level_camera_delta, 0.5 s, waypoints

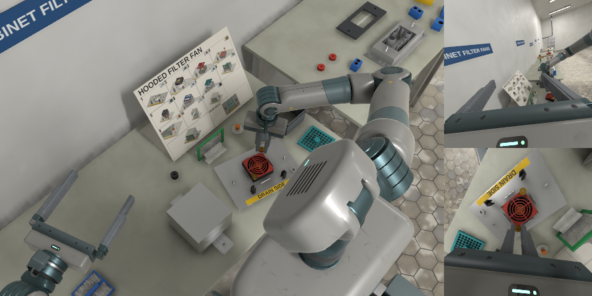R 128 1200 745, -1 100 0, -96 -1 29, 16. L -266 794 389, 38 7 92, 92 9 -39, 128. Camera 1273, -1 85 53, 100 1 0

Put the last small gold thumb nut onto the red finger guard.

R502512503500500500484 L500500500
